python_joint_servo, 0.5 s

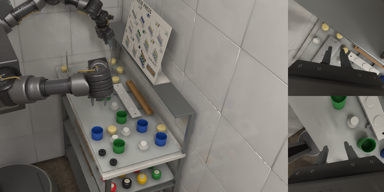R joints 110 37 -116 119 -55 4 -77, 491 -185 106, 11 26 -96, 93 -37 0, 52. L joints 120 6 -125 68 -67 19 -11, 695 164 234, 33 11 -94, 31 -95 0, 26. Torso joints 719. Base. Camera -50 -1458 1219, 43 67 -60, 88 -47 9
right.servo_j([1.925, 0.643, -2.022, 2.072, -0.959, 0.073, -1.347])
right.gripper.move(0.052)
left.servo_j([2.087, 0.107, -2.183, 1.187, -1.175, 0.333, -0.192])
left.gripper.move(0.026)
torso.move(0.719)
base.move(0.000, 0.000, 0.000)

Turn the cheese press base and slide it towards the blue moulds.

right.servo_j([1.883, 0.461, -1.892, 2.113, -0.848, -0.035, -1.163])
right.gripper.move(0.043)
left.servo_j([2.001, 0.031, -2.199, 1.291, -1.234, 0.001, 0.233])
torso.move(0.718)
